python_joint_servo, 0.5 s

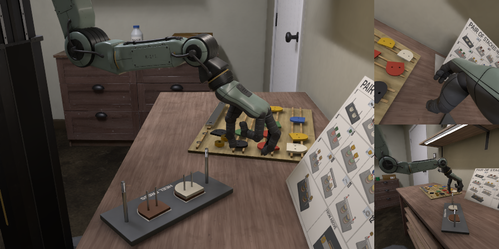R joints 10 10 88 1 -61 -3, 647 -82 83, 0 -1 -100, 99 -14 0, 64, tips 19 14 149, 31 98 150, 8 98 150, -13 49 80. Torso joints 802. Base. Camera 737 -924 452, -27 90 -35, 96 28 -2
arm.servo_j([0.183, 0.175, 1.535, 0.020, -1.067, -0.047])
arm.gripper.move(0.064)
arm.move_thumb(0.019, 0.014, 0.149)
arm.move_index(0.031, 0.098, 0.150)
arm.move_middle(0.008, 0.098, 0.150)
arm.move_ring(-0.013, 0.049, 0.080)
torso.move(0.802)
base.move(0.000, 0.000, 0.000)

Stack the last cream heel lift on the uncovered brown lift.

arm.servo_j([0.043, 0.382, 1.242, 0.136, -0.990, -0.227])
arm.gripper.move(0.065)
arm.move_middle(0.008, 0.097, 0.150)
